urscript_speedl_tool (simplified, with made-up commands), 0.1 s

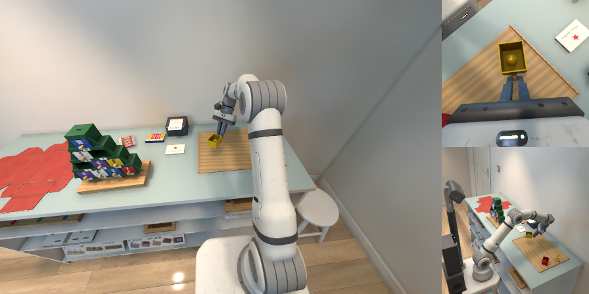R -6 491 597, -26 87 -41, -85 -1 52, 11. Base. Camera 584, 0 69 72, 100 0 0

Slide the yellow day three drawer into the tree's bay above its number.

speedl(in_tool([0.258, 0.001, 0.088, -0.56, 0.01, 1.07]), a=5)
rq_move(255)
set_base([0.000, 0.000, 0.00])
